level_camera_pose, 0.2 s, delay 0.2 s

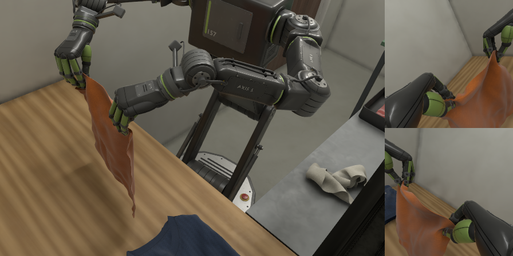R -218 622 821, 18 92 -34, -50 -21 -84, 0, tips 16 41 125, 22 50 126, 5 47 126, -12 47 122, -28 49 109. L -92 601 665, -28 96 7, 93 25 29, 0, tips 15 -39 125, 22 -50 126, 7 -51 127, -13 -47 122, -28 -49 109. Base. Camera 964, 8 67 74, 99 -11 0
R446655455518592466450479416000t500500500i500500500m500500500r500500500l500500500 L477650416472596507593525529000t500500500i500500500m500500500r500500500l500500500 B500500500

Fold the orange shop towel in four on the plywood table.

R441651453511593466449476418000t504537480i497479490m500489494 L474650415471595506589525537000t504464481i497521490m499512494
